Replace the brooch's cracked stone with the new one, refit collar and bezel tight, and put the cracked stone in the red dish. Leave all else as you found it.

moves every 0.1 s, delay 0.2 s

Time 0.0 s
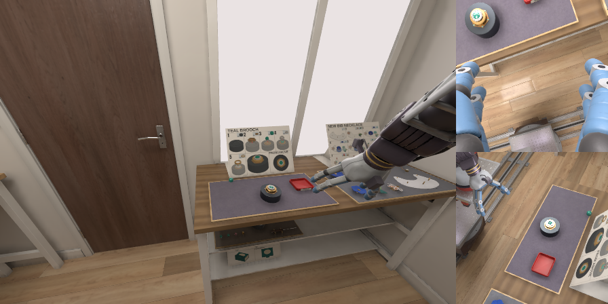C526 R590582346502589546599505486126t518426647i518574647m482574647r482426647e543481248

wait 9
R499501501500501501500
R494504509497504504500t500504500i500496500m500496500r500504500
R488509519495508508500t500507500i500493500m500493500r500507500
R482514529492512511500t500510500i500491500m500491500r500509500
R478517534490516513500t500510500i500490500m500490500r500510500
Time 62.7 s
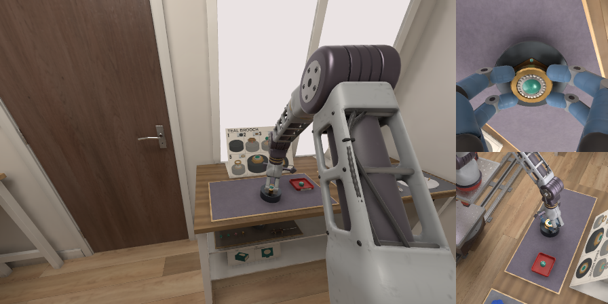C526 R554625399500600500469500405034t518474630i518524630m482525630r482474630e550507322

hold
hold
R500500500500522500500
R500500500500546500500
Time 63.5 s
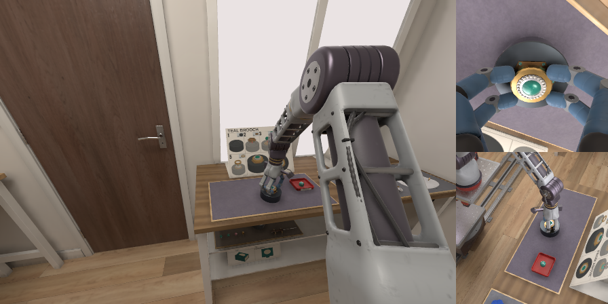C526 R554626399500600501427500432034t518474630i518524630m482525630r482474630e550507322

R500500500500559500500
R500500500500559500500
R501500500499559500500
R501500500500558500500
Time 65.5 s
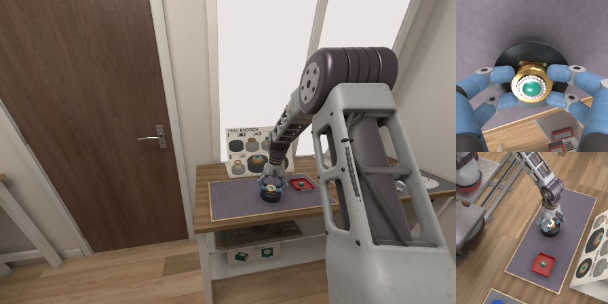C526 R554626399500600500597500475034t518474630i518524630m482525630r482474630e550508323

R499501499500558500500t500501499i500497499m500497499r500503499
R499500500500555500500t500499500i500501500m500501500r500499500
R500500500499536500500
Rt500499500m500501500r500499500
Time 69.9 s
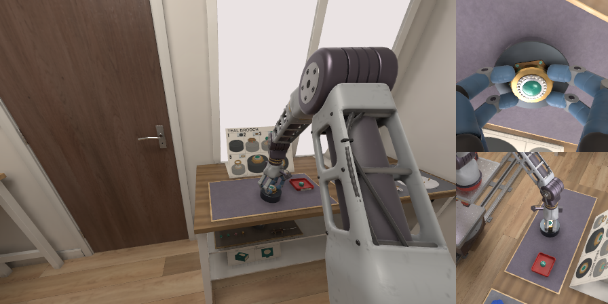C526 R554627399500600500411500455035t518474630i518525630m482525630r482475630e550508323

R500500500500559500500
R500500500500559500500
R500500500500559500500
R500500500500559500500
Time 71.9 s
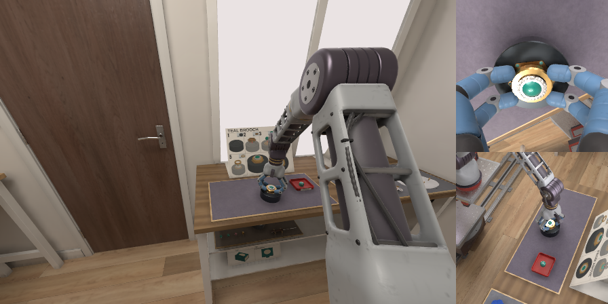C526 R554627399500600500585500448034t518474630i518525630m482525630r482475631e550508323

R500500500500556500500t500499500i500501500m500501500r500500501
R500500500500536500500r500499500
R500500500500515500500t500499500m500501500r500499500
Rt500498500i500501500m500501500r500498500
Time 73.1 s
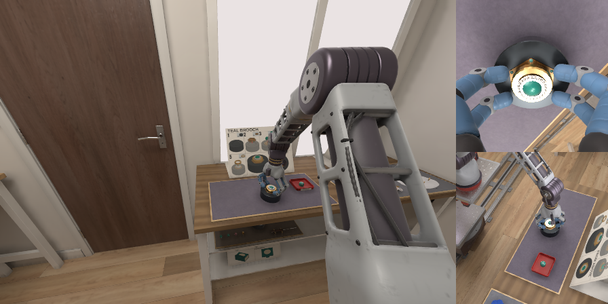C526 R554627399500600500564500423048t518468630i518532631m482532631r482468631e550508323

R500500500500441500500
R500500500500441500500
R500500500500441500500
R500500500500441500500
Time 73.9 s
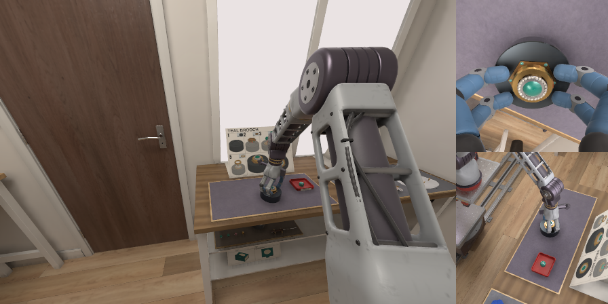C526 R554627399500600500563500577048t518468630i518532631m482532631r482468631e550508323

R500500500500441500500
R500500501500441500500
R500500500500441500500
R500500500500441500500
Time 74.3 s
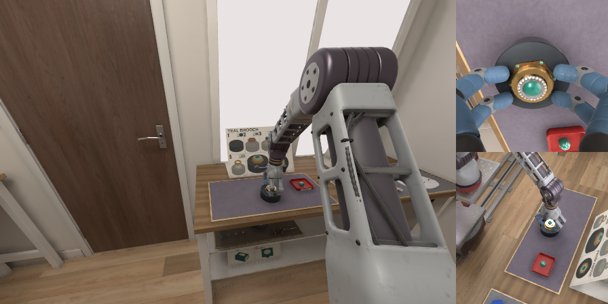C526 R554627399500600500485500599048t518468630i518532631m482532631r482468631e550508323

R500500500500441500500
R500500500500441500500
R500500500500441500500
R500500500500441500500
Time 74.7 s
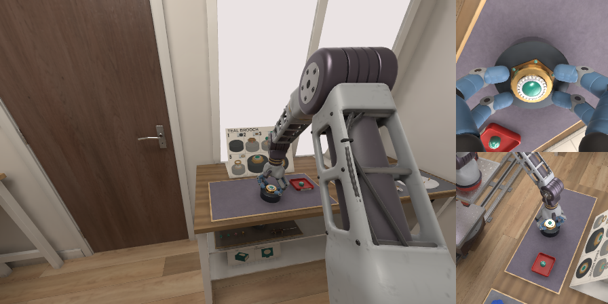C526 R554627399500600500417500556048t518468630i518532631m482532631r482468631e550508323

R500500500500441500500
R500500500500441500500t500502500i500498500m500498500r500502500
R500500500500441500500t500505500i500495500m500495500r500505500
R500500500500441500500
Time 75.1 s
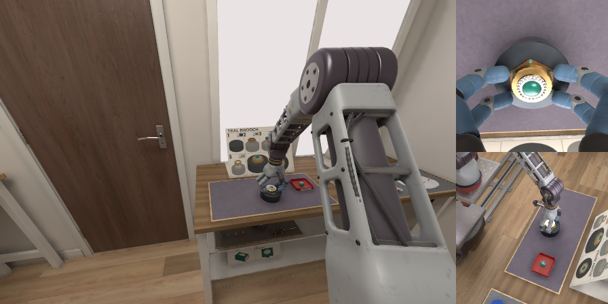C526 R554627399500600500403500476048t518468630i518532631m482532631r482468631e550508323

R500500500500441500500t500504500i500495500m500495500r500505500
R500500500500449500500t500505500i500495500m500495500r500505500
R500500500500487500500m500496500r500505500
R500500500500530500500t500499500i500499500m500499500r500501499
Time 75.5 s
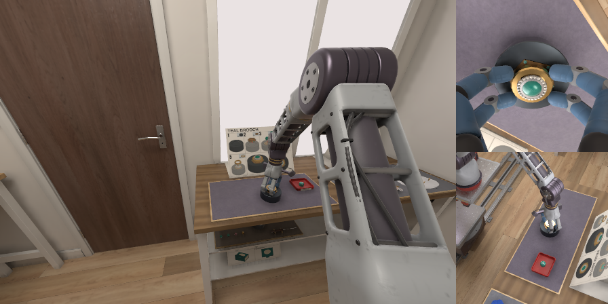C526 R554627399500600500452500412037t518473630i518526631m482527631r482473631e550508323

R500500500500554500500t500501499i500495498m500495498r500504498
R500500500500559500500t500504498i500491496m500491496r500508496
R500500500500559500500t500506497i500489495m500489495r500511495
R500500500500559500500i500490496m500490496
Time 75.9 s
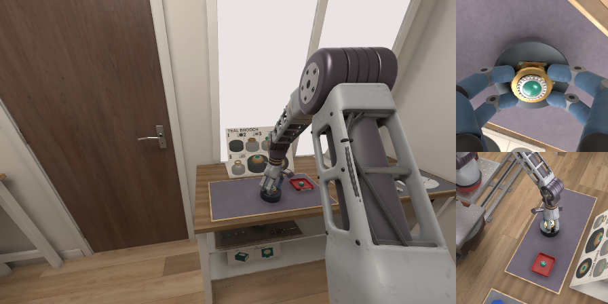C526 R554627399500600500422500438035t518474630i518525630m482525630r482475631e550508323

R500500500500559500500
R500500500500559500500r500510496
R500500500500559500500
R500500500500559500500
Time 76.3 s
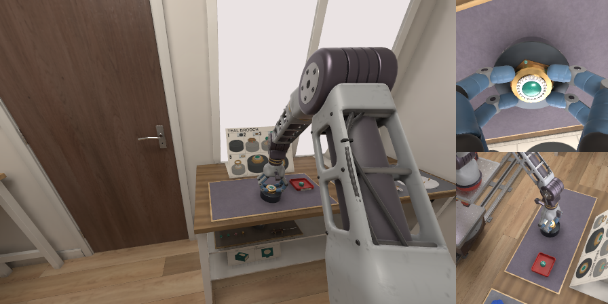C526 R554627399500600500401500516035t518474630i518525630m482525630r482475630e550508323

R500500500500560500500
R500500500500560500500
R500500500500559500500
R500500500500559500500
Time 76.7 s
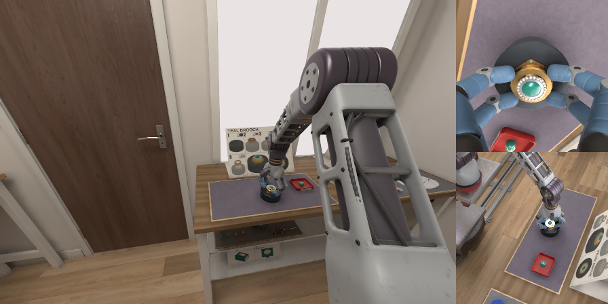C526 R554627399500600500446500584035t518474630i518525630m482525630r482475630e550508323

R500500500500559500500
R500500500500559500500
R500500500500559500500
R500500500500559500500
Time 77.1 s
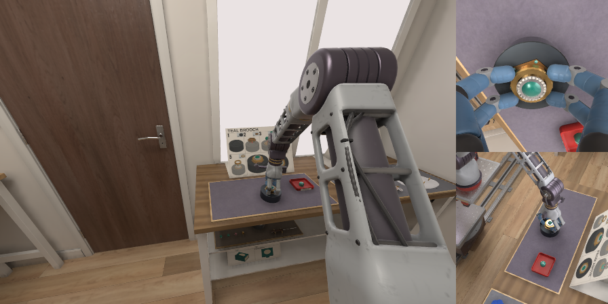C526 R554627399500600500525500597035t518474630i518525630m482525630r482475630e550508323

R500500500500559500500
R500500500500559500500
R500500500500559500500
R500500500500559500500
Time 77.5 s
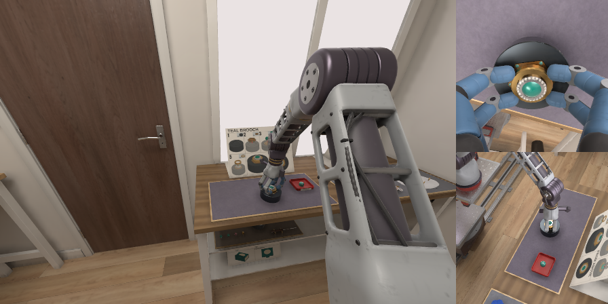C526 R554627399500600500588500547035t518474630i518525630m482525630r482475630e550508323

R500500500500559500500
R499500500500559500500
R499500500500559500500
R500500500500559500500t500504498i500492497m500492497r500508497
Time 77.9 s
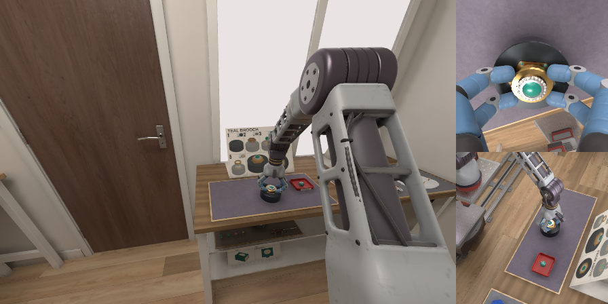C526 R554627399500600500594500466035t518474630i518525630m482525630r482475630e550508323

R500500500500559500500t500501499i500497499m500497499r500503499
R500500500500556500500t500499500i500501500m500501500r500499500
R500500500500536500500
R500500500500515500500t500499500i500501500m500501500r500499500
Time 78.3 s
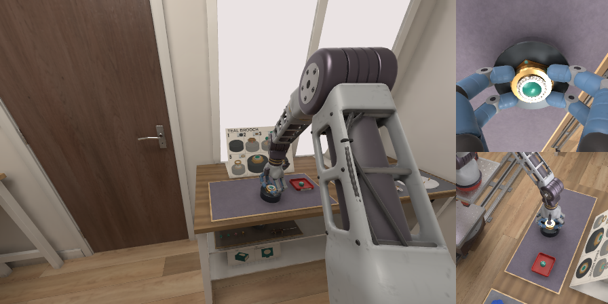C526 R554627399500600500548500412035t518474630i518525630m482525630r482475630e550508323

Rt500498500i500501500m500501500r500499500
Rt500497500i500503500m500503500r500497500
R500500500500496500500t500495500i500507500m500506500r500494500
R500500500500477500500i500505500r500495500
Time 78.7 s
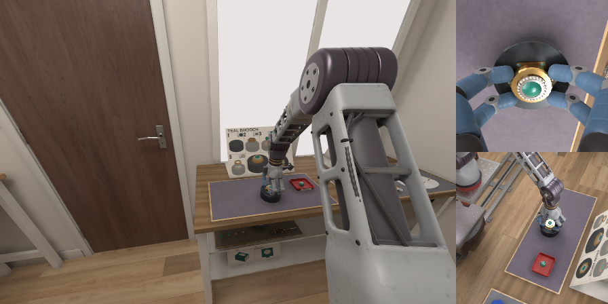C526 R554627399500600500517500401038t518472630i518526631m482526630r482473631e550508323

R500499500500455500500
R500499500500443500500i500501500
R500499500500441500500t500500501
R500500500500441500500
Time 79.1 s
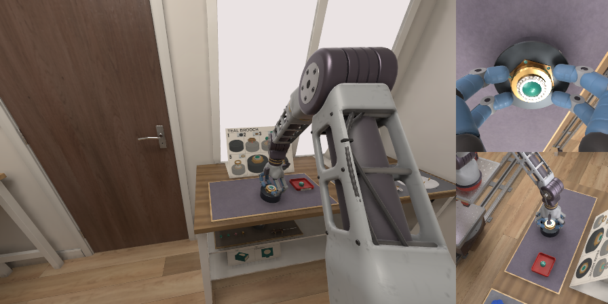C526 R554627399500600500555500416048t518468630i518532631m482532631r482468631e550508323

R500500500500441500500
R500500500500441500500
R500500500500441500500
R500500500500441500500
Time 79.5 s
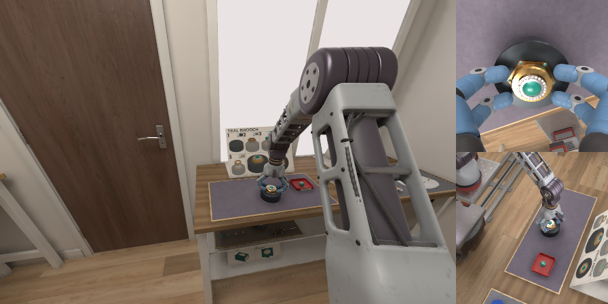C526 R554627399500600500599500484048t518468631i518532631m482532631r482468631e550508323

R500500500500441501500
R500500500500441501500
R500500501500441500500
R500500500500441500500
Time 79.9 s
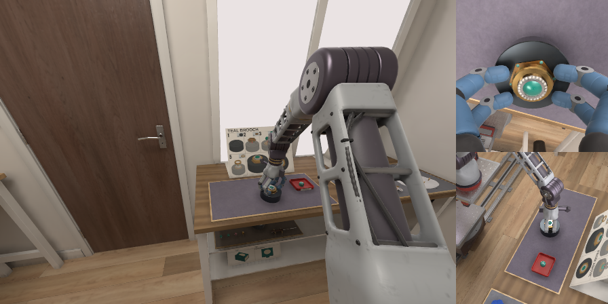C526 R554627399500600500578500563048t518468631i518532631m482532631r482468631e550508323

R500500500500441500500
R500500500500441500500
R500500500500441500500
R500500500500441500500
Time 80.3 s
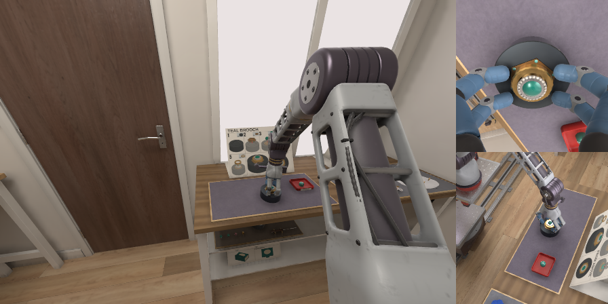C526 R554627399500600500506500600048t518468631i518532631m482532631r482468631e550508323

R500500500500441500500
R500500500500441500500
R500500500500441500500
R500500500500441500500
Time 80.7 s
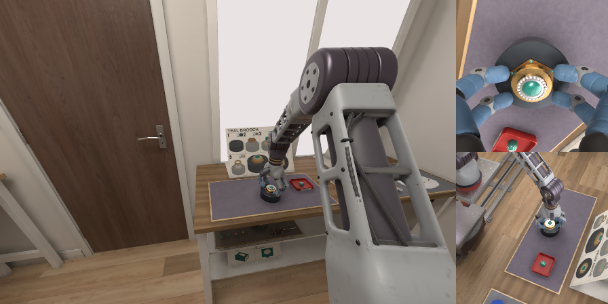C526 R554627399500600500430500572048t518468631i518532631m482532631r482468631e550508323

R500500500500440500500
R500500500500440500500
R500500500500441500500t500501500i500498500m500498500r500502500
R500500500500441500500t500505500i500495500m500495500r500505500
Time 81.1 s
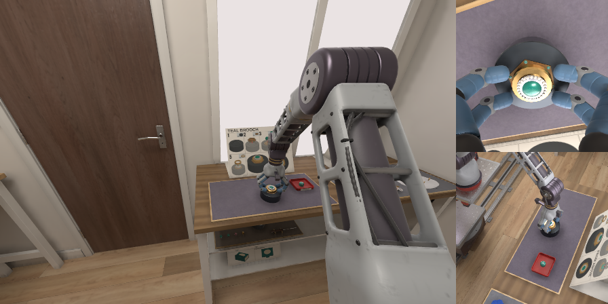C526 R554627399500600500400500496048t518468631i518532631m482532631r482468631e550508323

R500500500500441500500
R500500500500441500500i500495500m500495500r500505500
R500500500500445500500t500505500i500495500m500495500r500505500
R500500500500464500500i500496500m500496500r500505500
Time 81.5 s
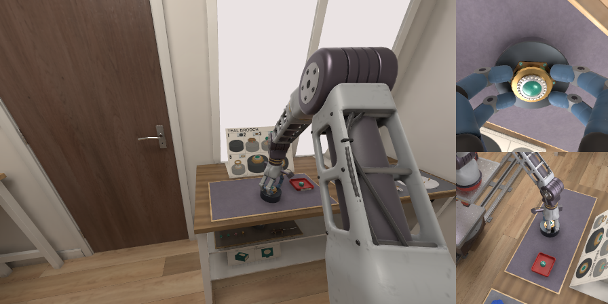C526 R554627399500600500436500423040t518472631i518528631m482528631r482472631e550508323

R500500500500485500500t500499500i500499500m500499500r500501500
Rt500505496i500489495m500489495r500511495
Rt500512493i500479489m500479489r500521489
Rt500517491i500474485m500474485r500526485
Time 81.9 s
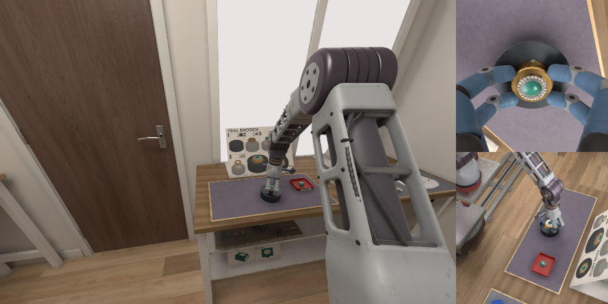C526 R554627399500600500473500404035t518474631i518525631m482525631r482475631e550508323

Rt500515493i500476487m500476487r500524487
R500500500500504500500t500513493i500478488m500478488r500522488
R500500500500521500500t500512494i500479489m500479489r500521489
R500500500500540500500i500480490m500480490r500520490
R500500500500551500500t500511495i500481491m500481491r500519491
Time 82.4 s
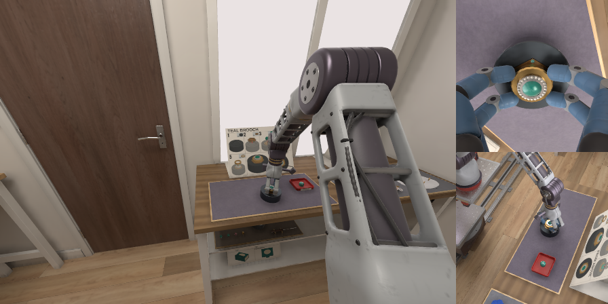C526 R554627399500600500469500405035t518474630i518525630m482525630r482475630e550508323

R500500500500553500500i500482491m500482491
R500500500500553500500t500510495r500518491
R500500500500553500500i500483492m500483492
R500500500500553500500
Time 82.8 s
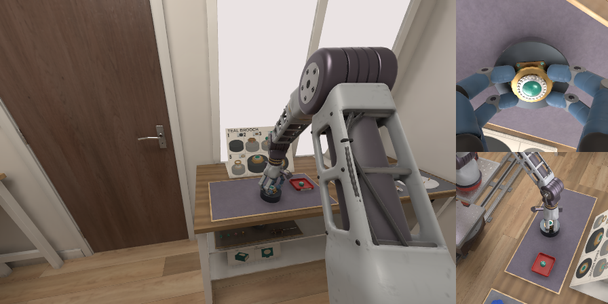C526 R554627399500600500415500447034t518474630i518525630m482525630r482475631e550508323

R500500500500551500500r500517491
R500500500500540500500
R500500500500528500500
R500500500500522500500
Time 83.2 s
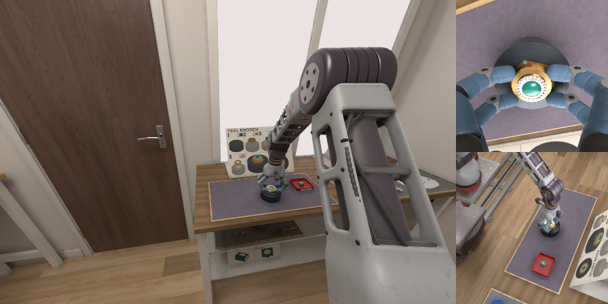C526 R554627399500600500401500517034t518474630i518525630m482525630r482475631e550508323

R500500500500520500500
R500500500500519500500
R500500500500519500500
R500500500500520500500
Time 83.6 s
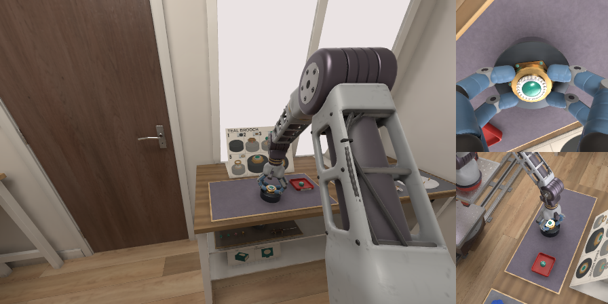C526 R554627399500600500411500546034t518474630i518525630m482525630r482475631e550508323

R500500500500520500500
R500500500500519500500
R500500500500522500500
R500500500500535500500
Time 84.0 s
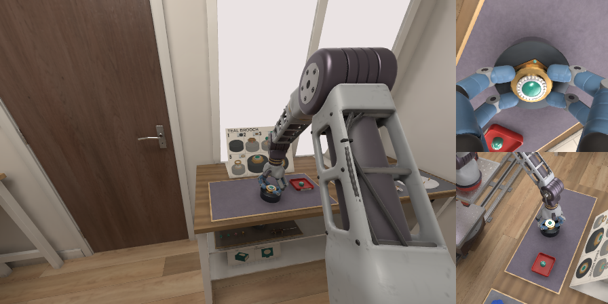C526 R554627399500600500428500569034t518474630i518525630m482525630r482475631e550508323

R500500500500549500500
R500500500500557500500
R500500500500559500500
R500500500500559500500
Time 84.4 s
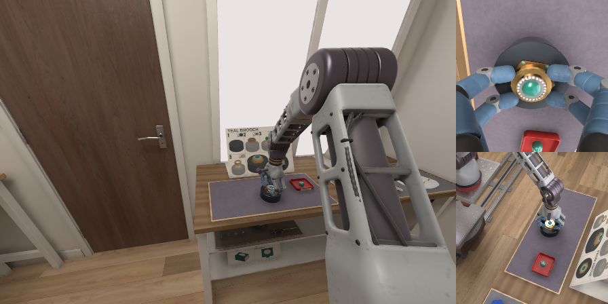C526 R554627399500600500474500597034t518474630i518525630m482525630r482475631e550508323

R500500500500559500500
R500500500500559500500
R500500500499559500500
R500500500499559500500
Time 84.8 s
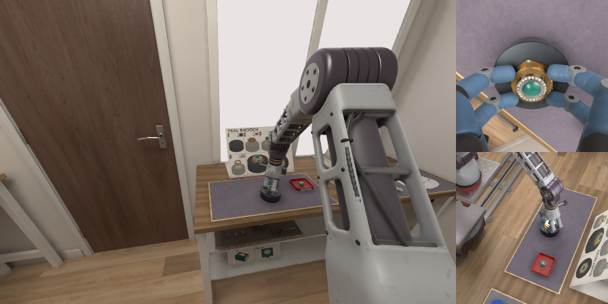C526 R554627399500600500554500584034t518474630i518525630m482525630r482475631e550508323

R500500500500557500500
R500500500500545499500
R500500500500532500500
R500500500500525500500
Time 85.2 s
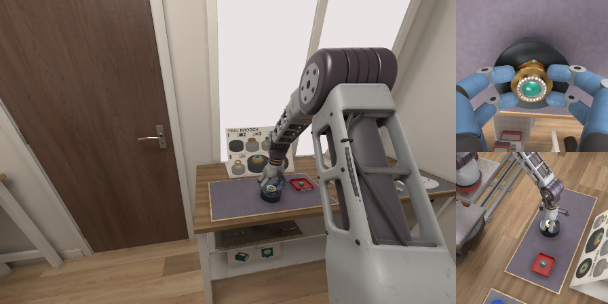C526 R554627399500600500598500519034t518474630i518525630m482525630r482475631e550508323

R500500500500523500500
R500500500500523500500
R500500500500523500500
R500500500500523500500t500509496i500484493m500484493r500517492
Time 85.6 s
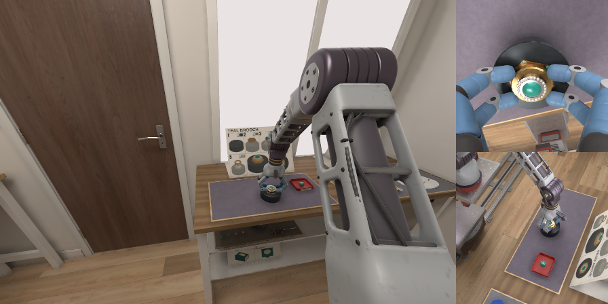C526 R554627399500600500599500488034t518474630i518525630m482525630r482475631e550508323

R500500500500523500500
R500500500500524500500
R500500500500523500500
R500500500500517500500
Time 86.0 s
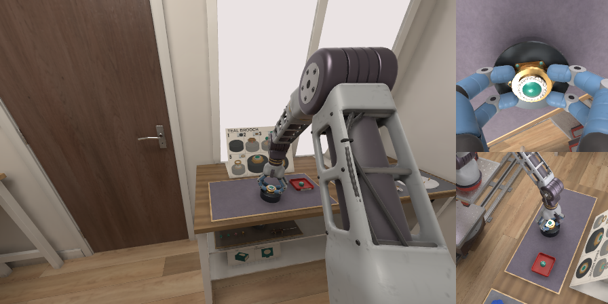C526 R554627399500600500588500453034t518474630i518525630m482525630r482475631e550508323

R500500500500512500500
R500500500500499500500
hold
hold
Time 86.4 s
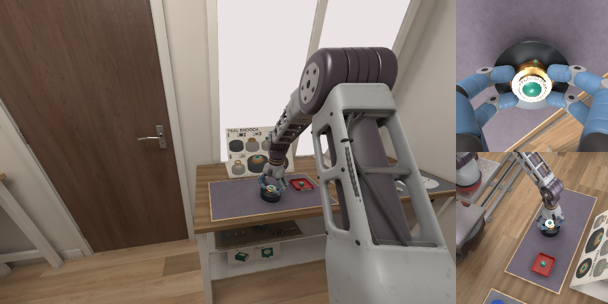C526 R554627399500600500576500435034t518474630i518525630m482525630r482475631e550508323

hold
hold
R500500500500508500500
R500500500500517500500
R500500500500521500500
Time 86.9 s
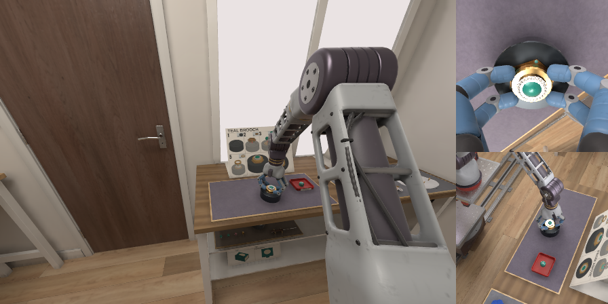C526 R554627399500600500579500439034t518474630i518525630m482525630r482475631e550508323

R500500500500521500500
R500500500500514500500
R500500500500507500500
hold
